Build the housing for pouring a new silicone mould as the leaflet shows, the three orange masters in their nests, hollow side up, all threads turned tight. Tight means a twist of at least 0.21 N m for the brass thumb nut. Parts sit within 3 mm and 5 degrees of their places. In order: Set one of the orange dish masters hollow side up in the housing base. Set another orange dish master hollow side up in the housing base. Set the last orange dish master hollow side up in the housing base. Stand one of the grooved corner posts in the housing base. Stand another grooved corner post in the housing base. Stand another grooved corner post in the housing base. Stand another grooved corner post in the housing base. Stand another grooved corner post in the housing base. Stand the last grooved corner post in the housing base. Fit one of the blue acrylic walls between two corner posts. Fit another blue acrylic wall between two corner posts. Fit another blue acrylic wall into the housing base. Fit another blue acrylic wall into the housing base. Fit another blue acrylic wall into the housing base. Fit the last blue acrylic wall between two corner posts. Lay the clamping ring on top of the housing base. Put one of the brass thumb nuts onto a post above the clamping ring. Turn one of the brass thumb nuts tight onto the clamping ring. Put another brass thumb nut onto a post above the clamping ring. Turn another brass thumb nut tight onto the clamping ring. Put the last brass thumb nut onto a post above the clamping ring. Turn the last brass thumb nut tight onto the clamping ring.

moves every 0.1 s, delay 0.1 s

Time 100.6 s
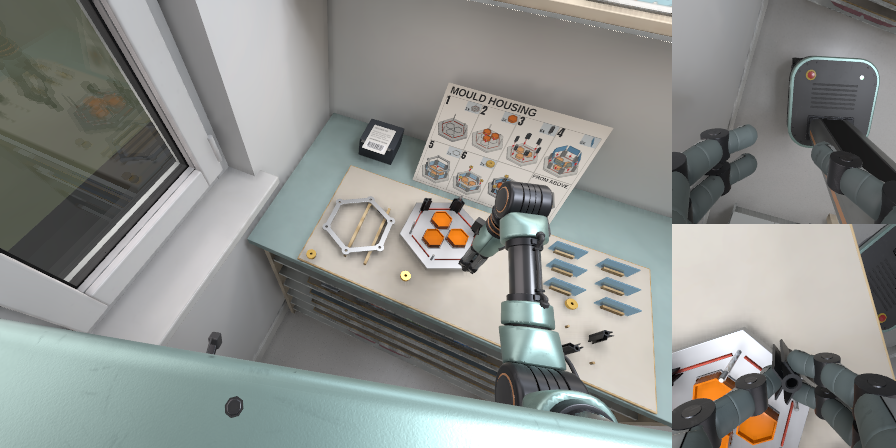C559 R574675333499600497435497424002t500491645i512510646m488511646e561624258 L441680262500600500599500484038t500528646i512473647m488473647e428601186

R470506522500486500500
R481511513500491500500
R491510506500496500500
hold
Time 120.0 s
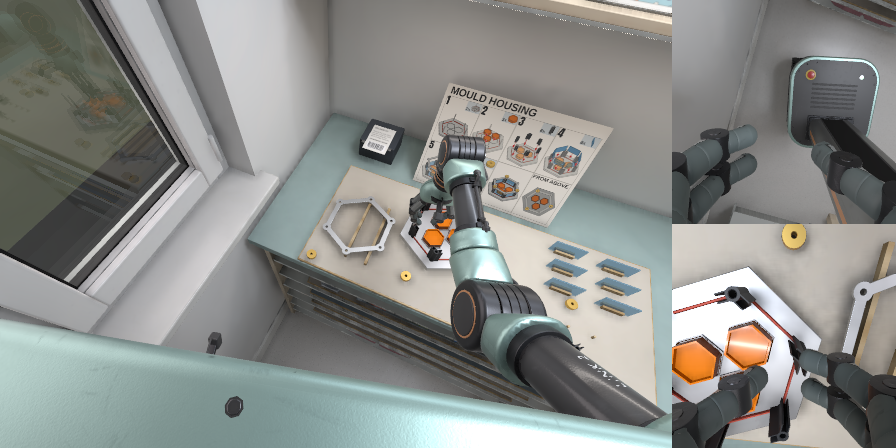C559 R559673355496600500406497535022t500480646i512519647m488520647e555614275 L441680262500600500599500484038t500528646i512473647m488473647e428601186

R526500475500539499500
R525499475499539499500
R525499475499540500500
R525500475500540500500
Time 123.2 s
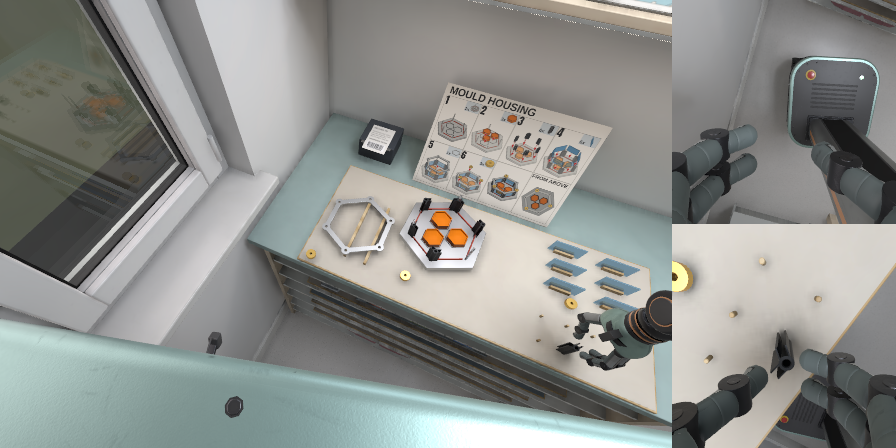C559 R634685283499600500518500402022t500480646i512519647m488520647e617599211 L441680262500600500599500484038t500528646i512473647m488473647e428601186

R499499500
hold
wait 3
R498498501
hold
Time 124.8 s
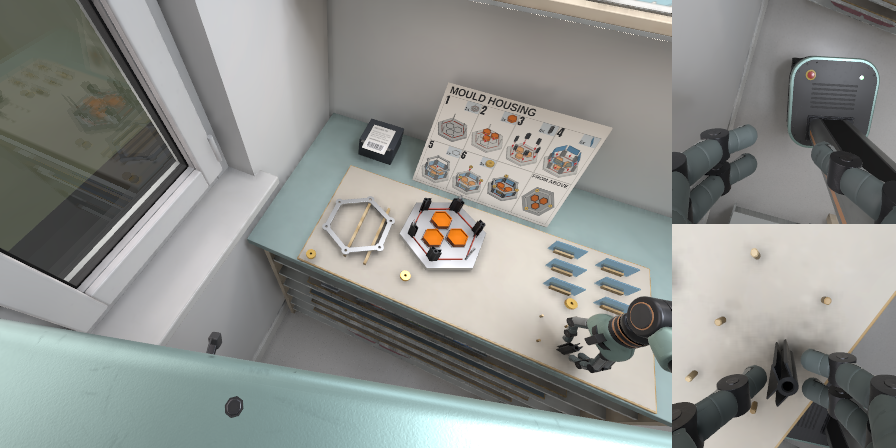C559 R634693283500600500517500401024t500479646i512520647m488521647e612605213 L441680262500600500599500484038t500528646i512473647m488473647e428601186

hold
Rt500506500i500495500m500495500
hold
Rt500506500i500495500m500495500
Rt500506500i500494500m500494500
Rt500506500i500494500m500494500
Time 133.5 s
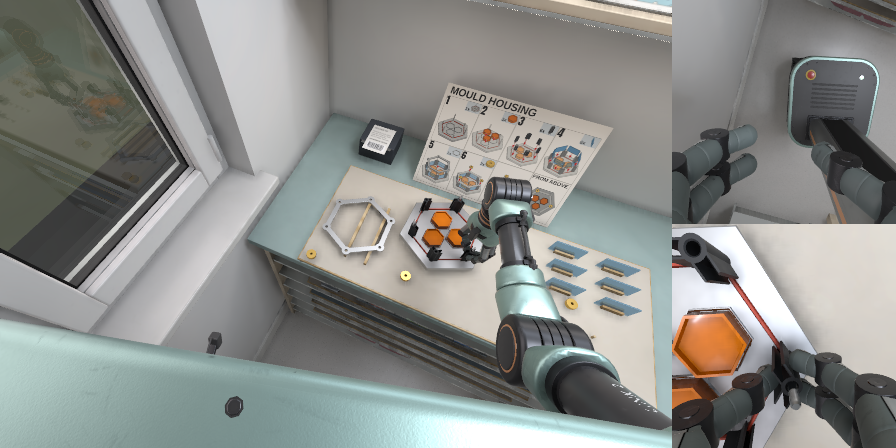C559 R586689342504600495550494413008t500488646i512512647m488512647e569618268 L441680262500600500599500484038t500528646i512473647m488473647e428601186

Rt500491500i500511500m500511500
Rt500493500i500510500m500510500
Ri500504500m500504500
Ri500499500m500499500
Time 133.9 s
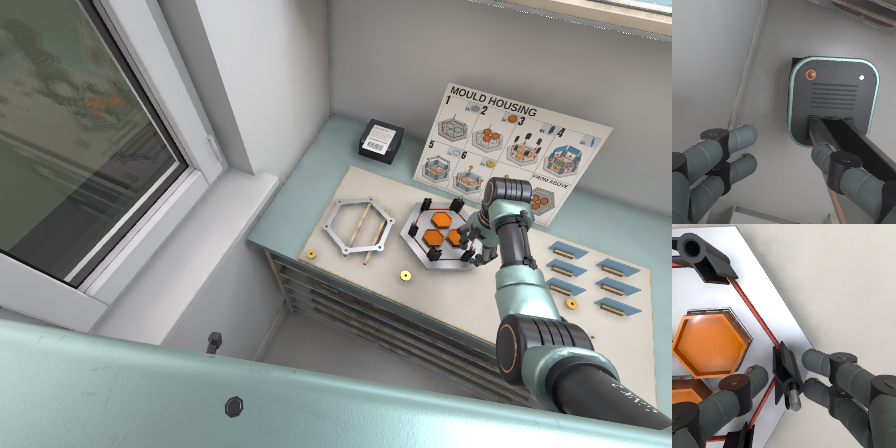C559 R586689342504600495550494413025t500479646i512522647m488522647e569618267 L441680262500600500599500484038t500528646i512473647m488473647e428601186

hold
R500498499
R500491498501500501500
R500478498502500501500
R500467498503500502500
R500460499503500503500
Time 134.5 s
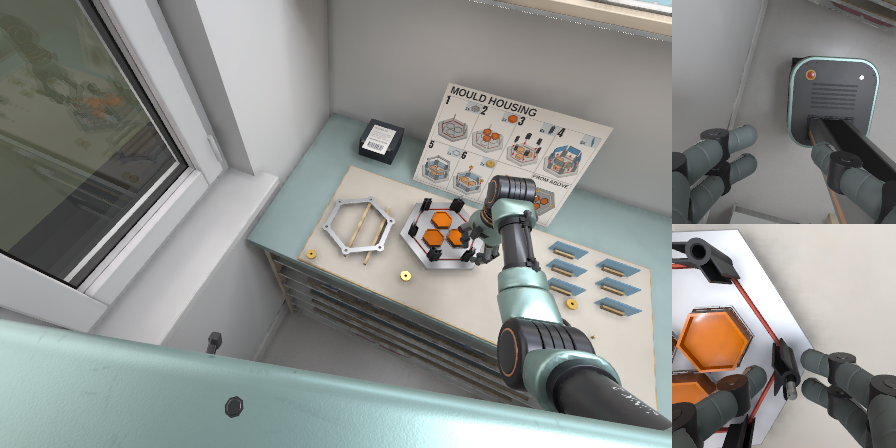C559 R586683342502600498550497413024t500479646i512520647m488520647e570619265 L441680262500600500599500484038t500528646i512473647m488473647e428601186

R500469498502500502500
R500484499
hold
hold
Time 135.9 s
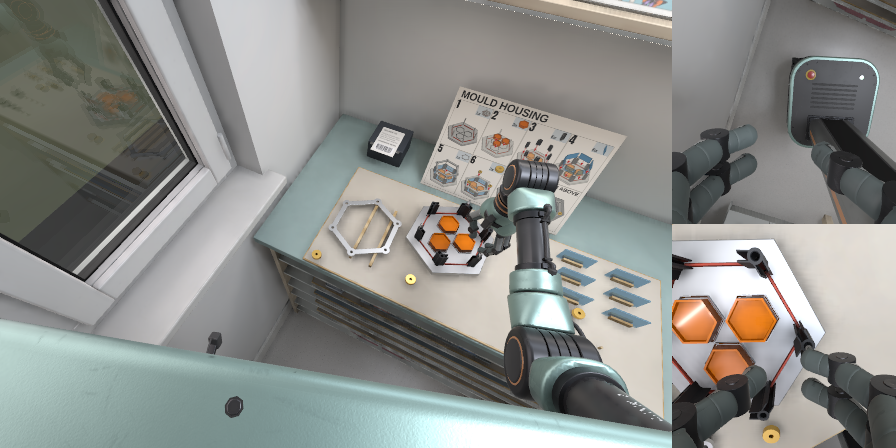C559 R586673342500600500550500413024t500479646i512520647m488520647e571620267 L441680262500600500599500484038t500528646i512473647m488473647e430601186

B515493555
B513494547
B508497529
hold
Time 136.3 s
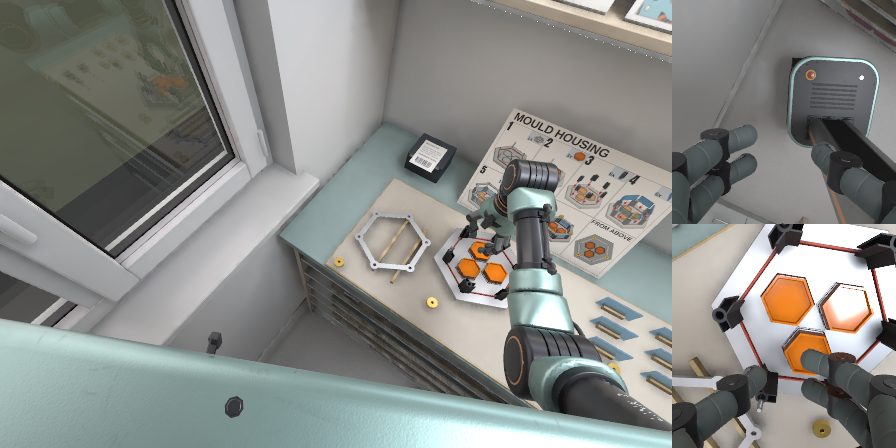C559 R586673341500600500550500413024t500479646i512520647m488520647e570620263 L441680261500600500599500484038t500528646i512473647m488473647e428601185

hold
hold
hold
hold
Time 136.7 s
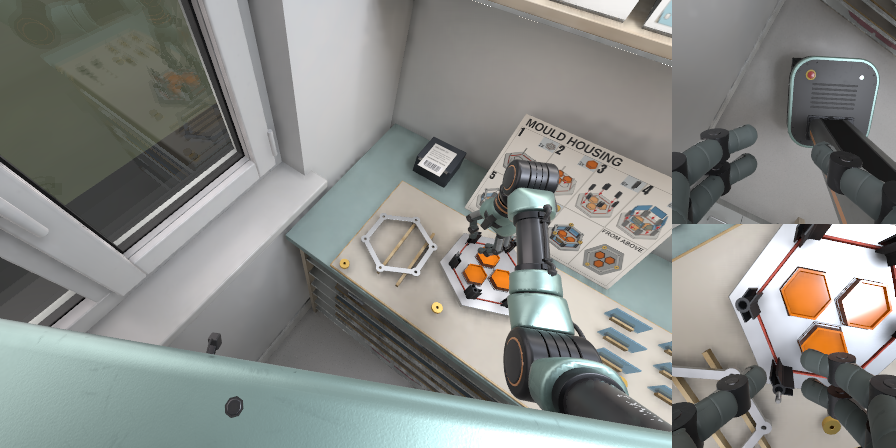C559 R586673342500600500550500413024t500479646i512520647m488520647e571620264 L441680262500600500599500484038t500528646i512473647m488473647e429601186

hold
hold
hold
hold
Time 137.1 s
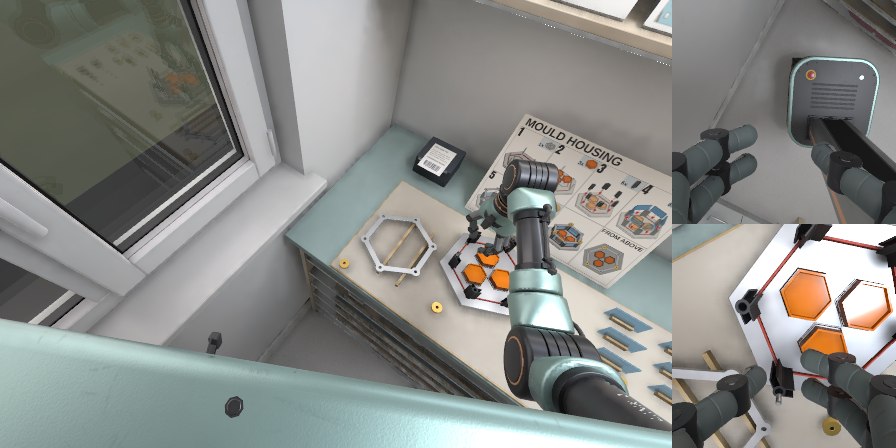C559 R586673341500600500550500413024t500479646i512520647m488520647e571620263 L441680262500600500599500484038t500528646i512473647m488473647e428601186

R509500490500503500500t500503500i500498500m500498500
R521502481500507500500t500504499i500497499m500497499
R533504471500511500500t500502500i500498500m500498500
R539504466500514500500
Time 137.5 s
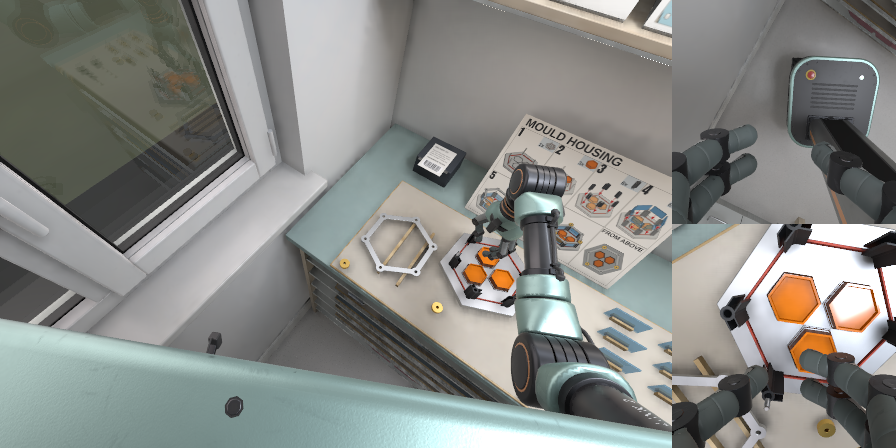C559 R592674337500600500544500410020t500481645i512518647m488518646e578621257 L441680262500600500599500484038t500528646i512473647m488473647e429601186

R542505462500515500500
R543504461500516500500
R542504462500515500500
R543504461500515500500
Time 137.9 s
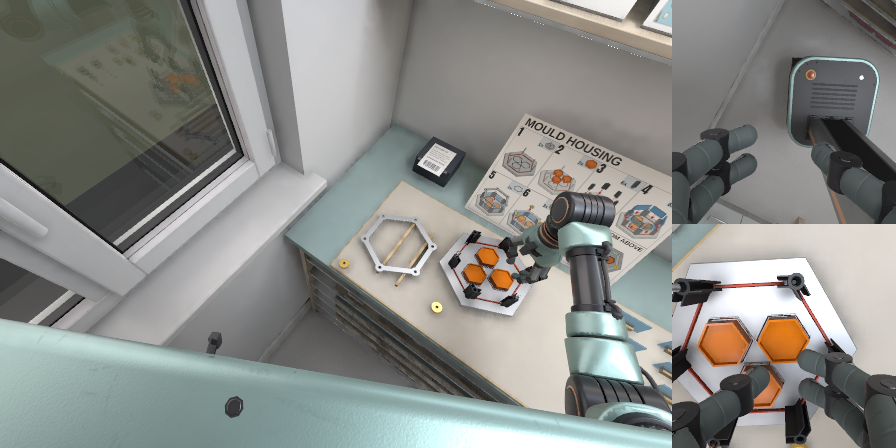C559 R610676321500600500523500403020t500481646i512518647m488518647e594619242 L441680262500600500599500484038t500528646i512473647m488473647e428601186

R542505462500515500500
R543505462500516500500
R543505462500516500500
R541505464500514500500
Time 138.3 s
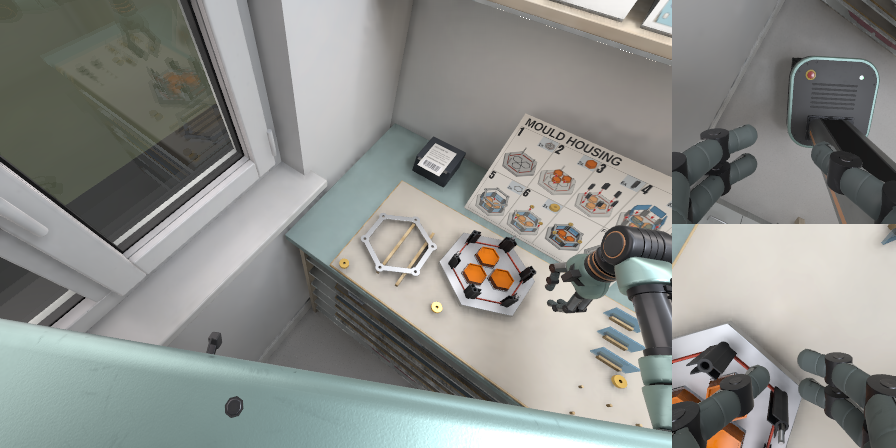C559 R628679305500600500500500400020t500481646i512518647m488518647e609610227 L441680262500600500599500484038t500528646i512473647m488473647e428601186

R529503475500509500500
hold
R500499499
hold
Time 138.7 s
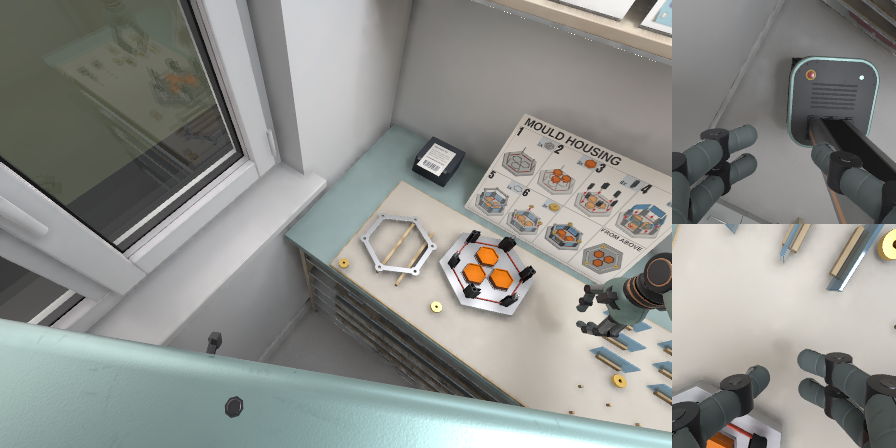C559 R637680297500600500489500401020t500481646i512518647m488518647e614605223 L441680262500600500599500484038t500528646i512473647m488473647e428601187

hold
hold
R509501493500502501500
R509501493500503501500
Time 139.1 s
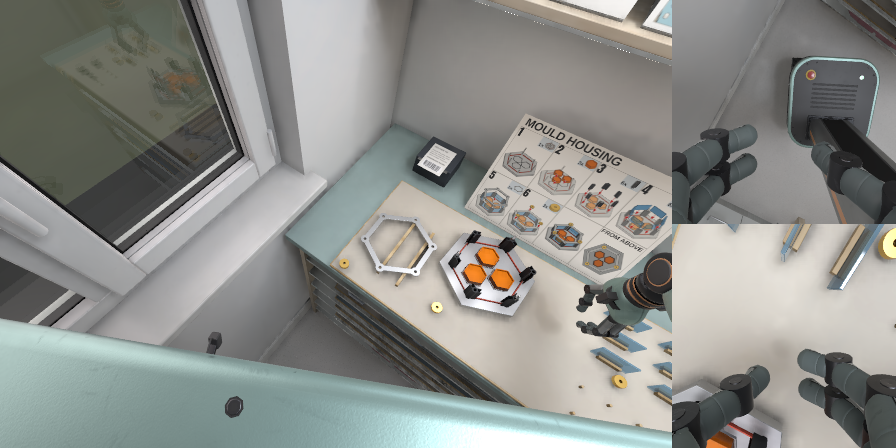C559 R638680297500600500489500401020t500481646i512518647m488518647e615605223 L441680262500600500599500484038t500528646i512473647m488473647e428601186

R504500496
R499499500
hold
hold
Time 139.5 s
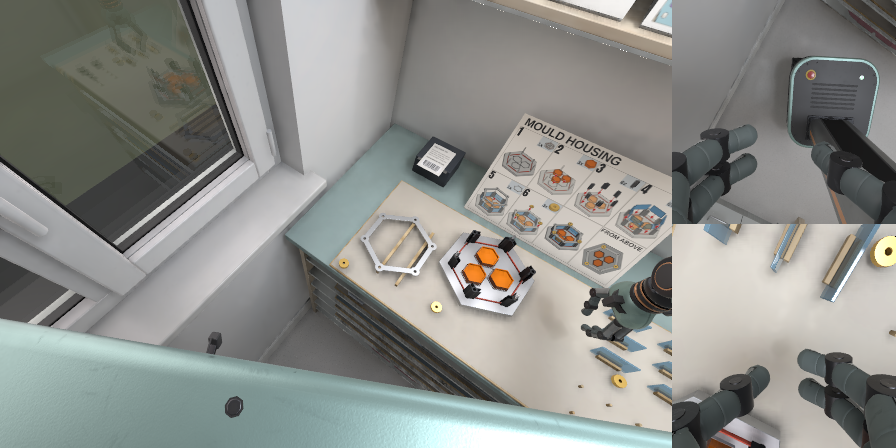C559 R640681295499600500487500401020t500481646i512518647m488518647e615604223 L441680262500600500599500484038t500528646i512473647m488473647e428601186

hold
hold
hold
R498499500
hold
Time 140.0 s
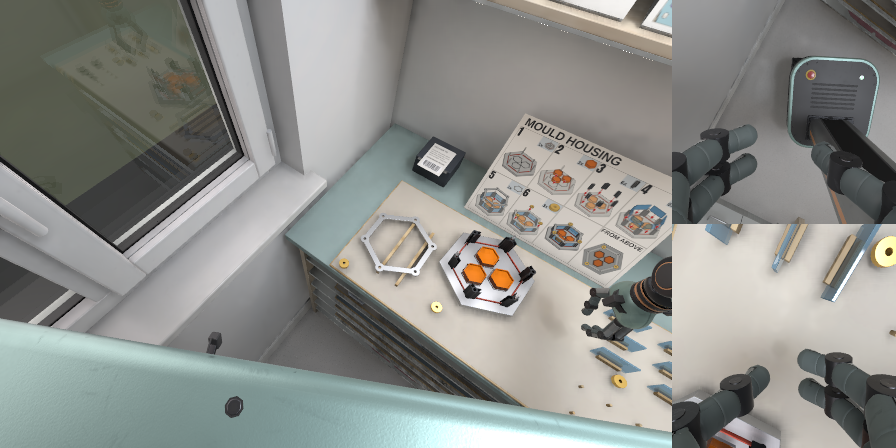C559 R640681296499600500487500401020t500481646i512518647m488518647e615604222 L441680262500600500599500484038t500528646i512473647m488473647e428601186

hold
hold
R507501494500502500500
R508501494
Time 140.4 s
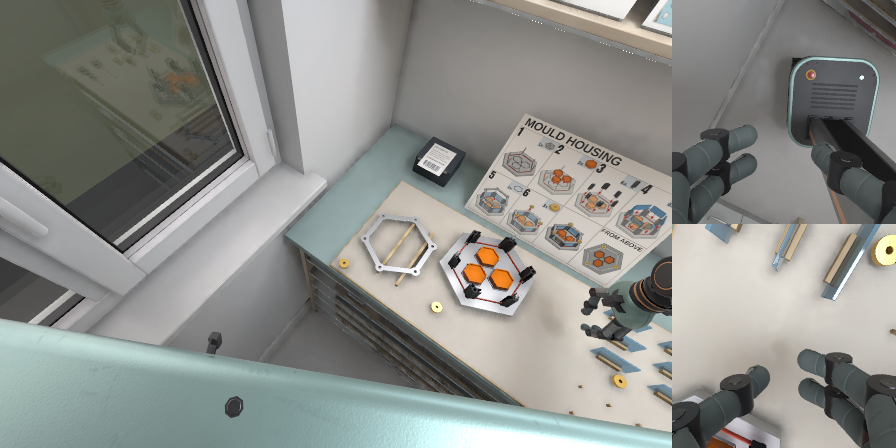C559 R641681295499600500486500401020t500481646i512518647m488518647e616604222 L441680262500600500599500484038t500528646i512473647m488473647e428601186

hold
hold
hold
R508500494499502500500
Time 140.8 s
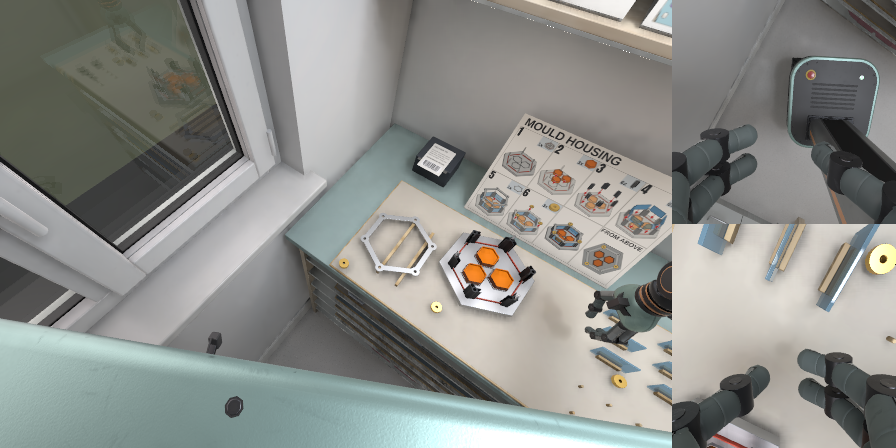C559 R642681294499600500485500401020t500481646i512518647m488518647e616603222 L441680262500600500599500484038t500528646i512473647m488473647e428601186

R509501493
R504500496500502500500
hold
hold
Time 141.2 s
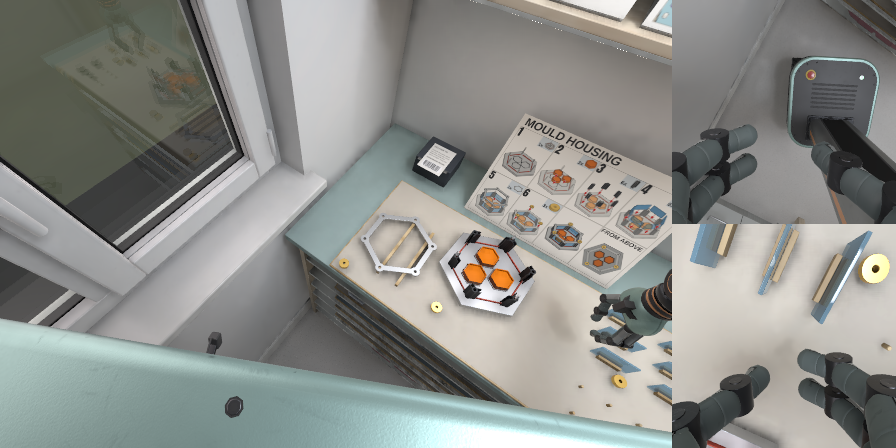C559 R645682292499600499483499402020t500481646i512518647m488518647e617602222 L441680262500600500599500484038t500528646i512473647m488473647e428601186

hold
R504499495500490500500
R509500490500480500500
R515501485500470500500
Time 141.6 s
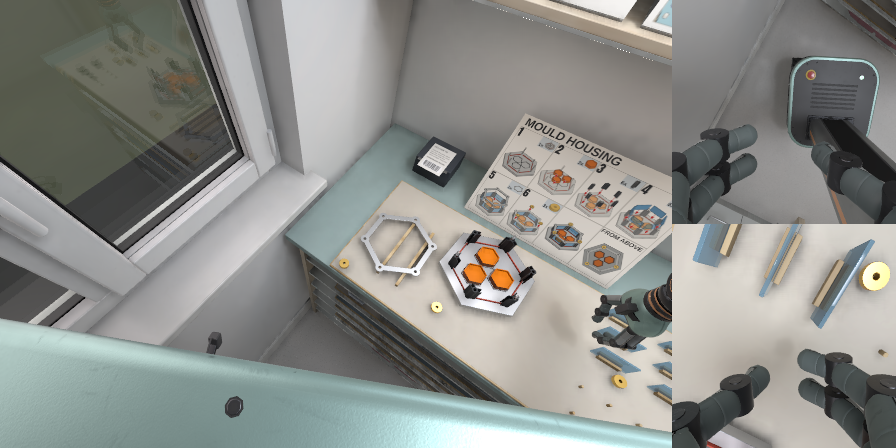C559 R647682290499600499496499400020t500481646i512518647m488518647e618601220 L441680262500600500599500484038t500528646i512473647m488473647e428601186

R518501483500463500500
R520501482500460499500
R519502481501458499500
R519501481501457500500
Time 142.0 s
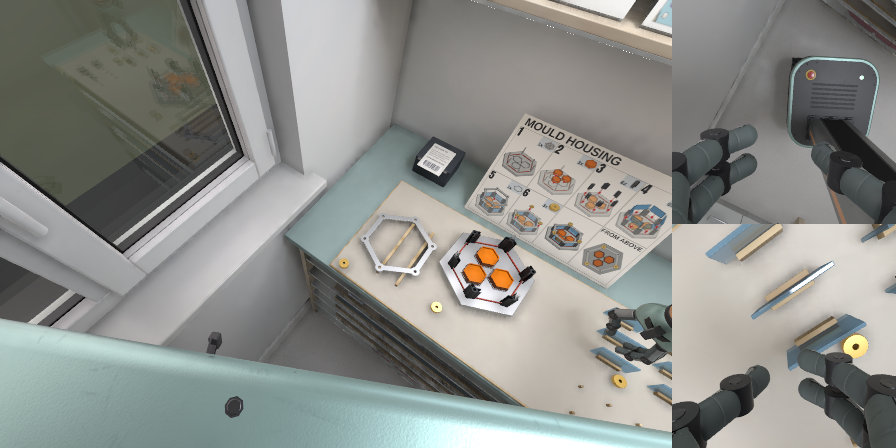C559 R655683283500600499551499414020t500481646i512518647m488518647e621596217 L441680262500600500599500484038t500528646i512473647m488473647e428601186

R520501481500458500500
R520501481500457500500
R520501481500458500500
R520501481500458500500
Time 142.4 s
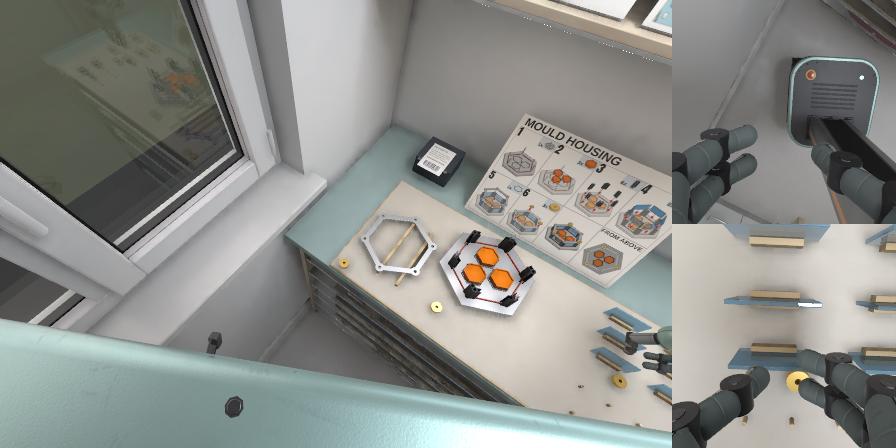C559 R664684275500600499591500459020t500481646i512518647m488518647e624591216 L441680262500600500599500484038t500528646i512473647m488473647e428601186

R521501480500457499500
R520501481500458499500
R520501481500457500500
R520501481500457500500
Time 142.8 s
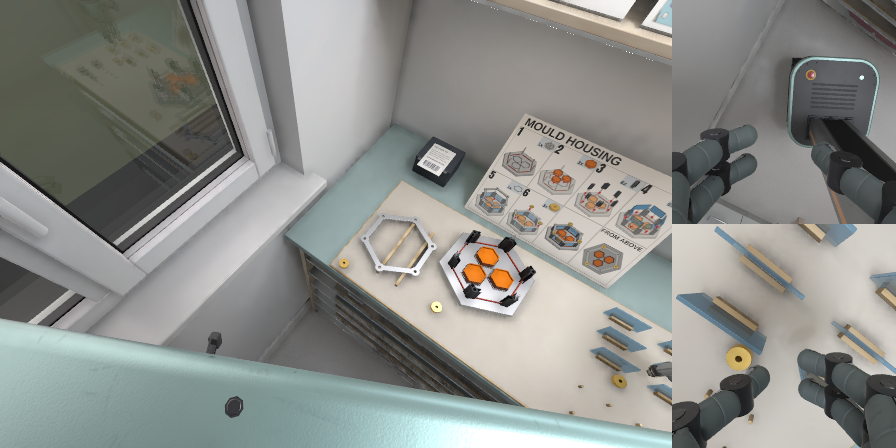C559 R672685268501600500599499511020t500481646i512518647m488518647e625589215 L441680262500600500599500484038t500528646i512473647m488473647e428601186

R520501481500459500500
R518501483500462500500
R514501486500467500500
R510500489500475500500
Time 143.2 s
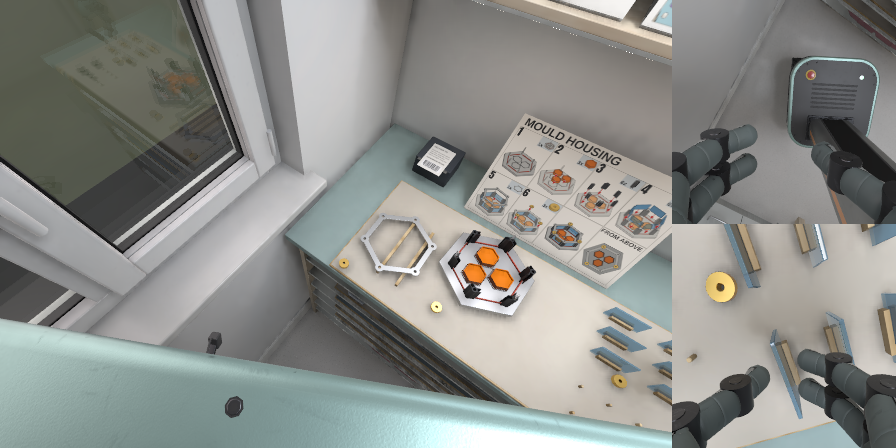C559 R680686260500600500574500567020t500481646i512518647m488518647e625589217 L441680262500600500599500484038t500528646i512473647m488473647e427601186

R507500493500482500500
R503499497
R500499498500497500500
hold
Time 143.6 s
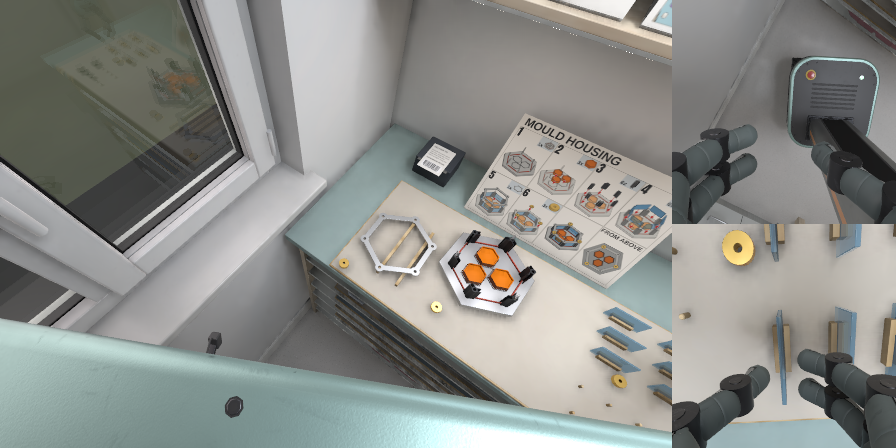C559 R683686258500600500562500578020t500481646i512518647m488518647e625589218 L441680262500600500599500484038t500528646i512473647m488473647e427601186

hold
R499507500500500499500
R499515499
R498518500
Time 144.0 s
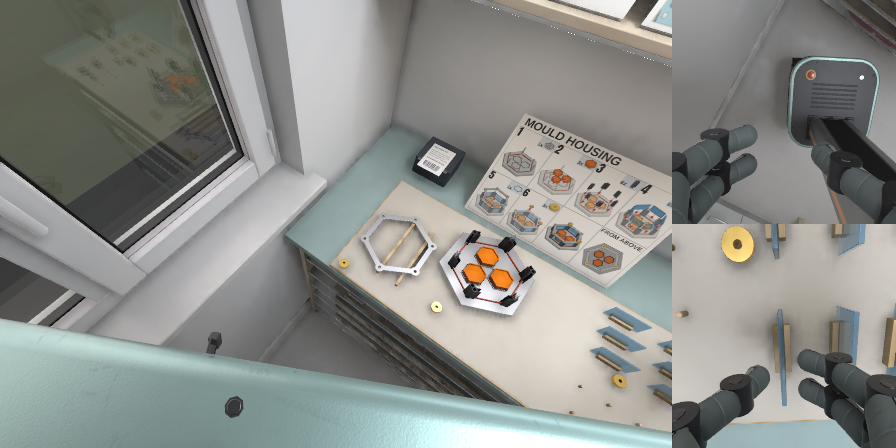C559 R683689258500600501562500579020t500481646i512518647m488518647e624592220 L441680262500600500599500484038t500528646i512473647m488473647e428601187

R498514500499500500500
R498508501
hold
R499499500500500499500
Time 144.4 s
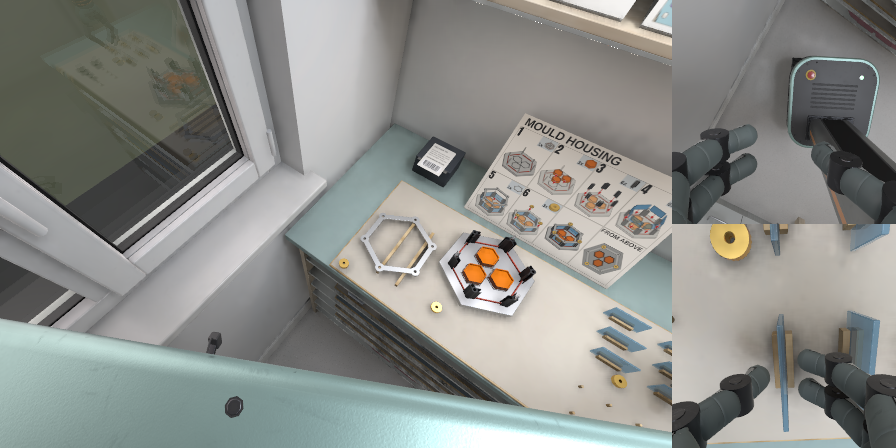C559 R682694258500600500562500579020t500481646i512518647m488518647e622595224 L441680262500600500599500484038t500528646i512473647m488473647e428601186

hold
hold
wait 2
Rt500506500i500494500m500495500
hold
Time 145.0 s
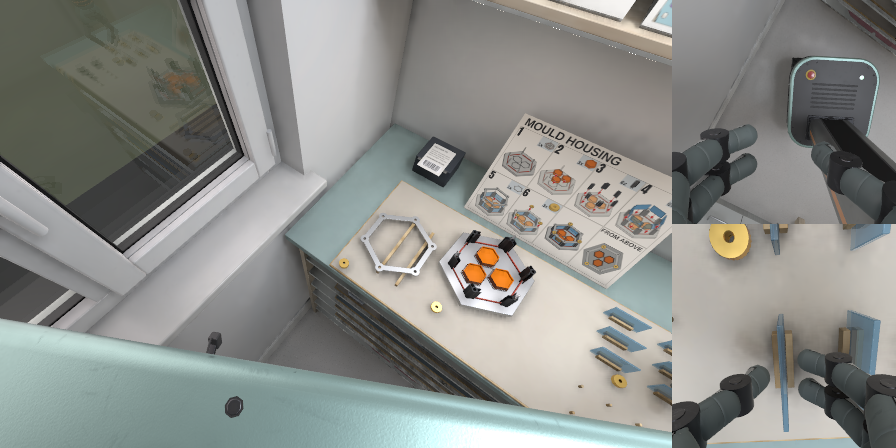C559 R682694258501600500562500578019t500481646i512518647m488518647e622595223 L441680262500600500599500484038t500528646i512473647m488473647e428601186

Rm500495500
Rt500506500i500494500m500495500
Rt500506500i500494500m500495500
Ri500494500m500495500
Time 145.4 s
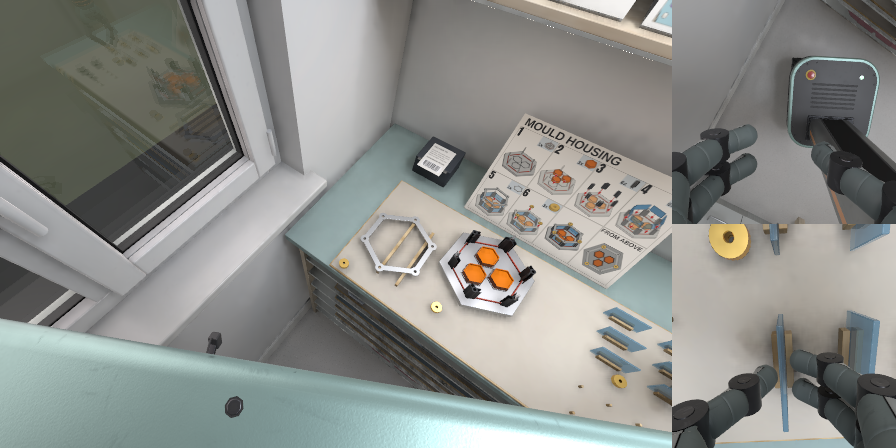C559 R682694258501600500562500579006t500488646i512511647m488512647e622595223 L441680262500600500599500484038t500528646i512473647m488473647e428601186

Rt500505500i500494500m500494500
Rt500500499i500499499m500494499
Rt500507497i500495497m500496498
R499499499t500513494i500491495m500493496
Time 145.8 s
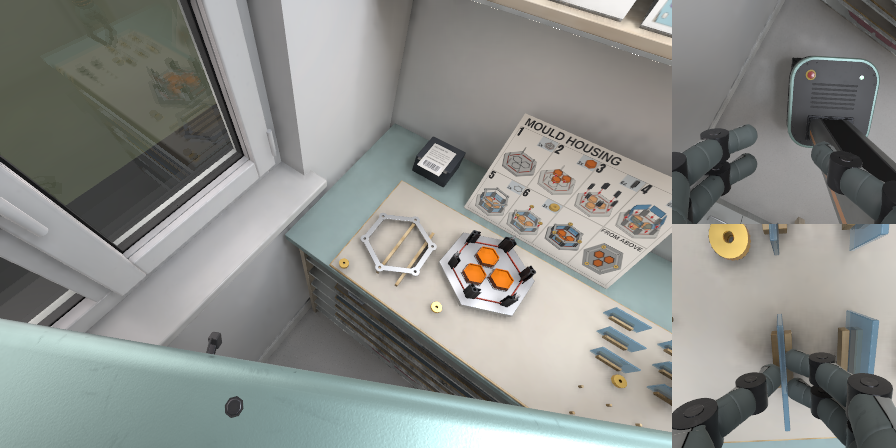C559 R682693258501600500562500579001t500490646i512508648m488508647e622595223 L441680262500600500599500484038t500528646i512473647m488473647e428601186

Rt500518491i500487494m500491495
Rt500516492m500490495
R499491500m500489495
R498477501
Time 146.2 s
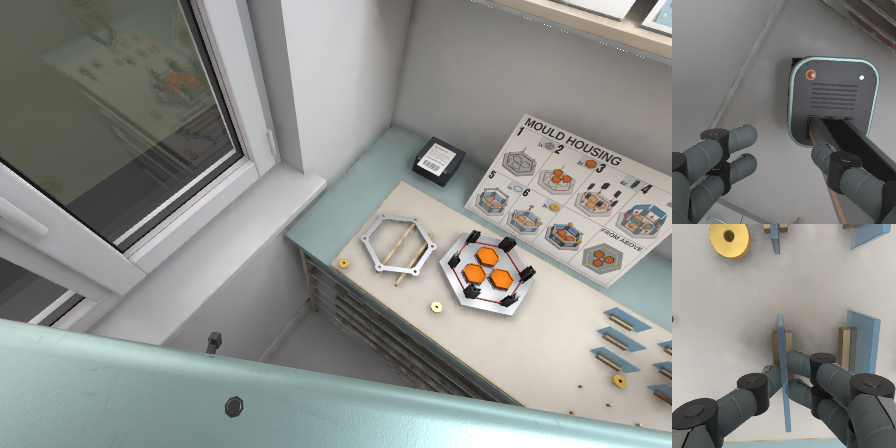C559 R682693257501600500562500578000t500492645i512508647m488508646e623595222 L441680262500600500599500484038t500528646i512473647m488473647e428601186

R492467505500499500500
R480463512501497500500
R467466519501495500500
R455476525500494500500
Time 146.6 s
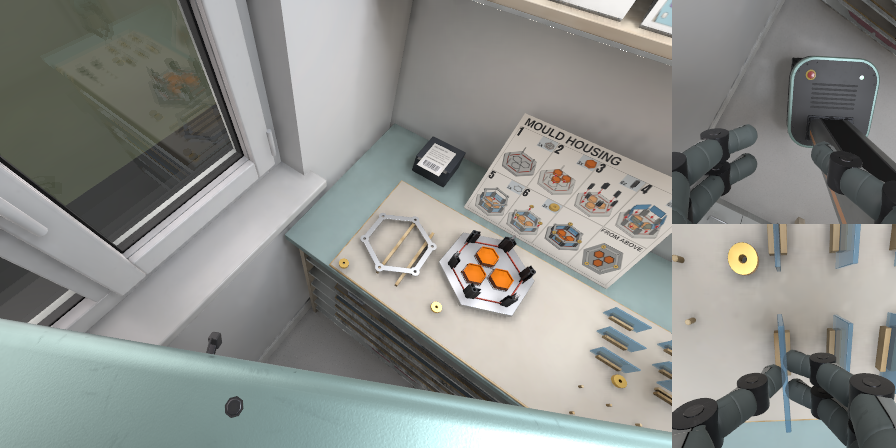C559 R677680261501600500560499580000t500492645i512508647m488508646e629579212 L441680262500600500599500484038t500528646i512473647m488473647e427601187

R447484531500493501500
R445489533501493501500
R446490533501493500500
R446490532501493500500
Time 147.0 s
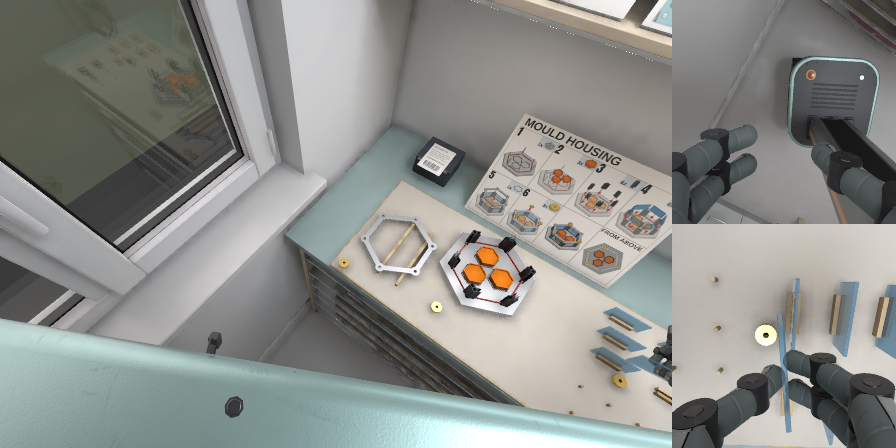C559 R656674273501600501551499586000t500492645i512508647m488508646e632572211 L441680262500600500599500484038t500528646i512473647m488473647e428601186

R447490532501492501500
R448490532501492500500
R446490533501493500500
R447490532500493500500
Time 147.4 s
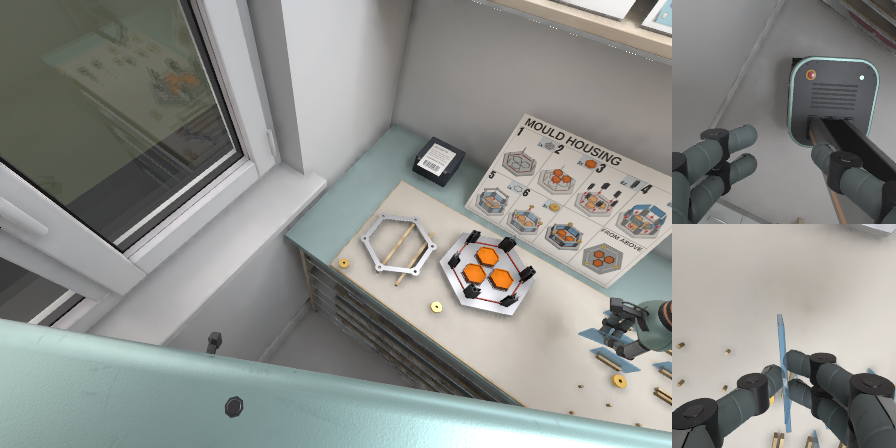C559 R637671286501600502543498590000t500492645i512508647m488508646e627584211 L441680262500600500599500484038t500528646i512473647m488473647e428601186

R447491532500493500500
R446493533501492500500
R448495531501493500500
R449498530500493500500
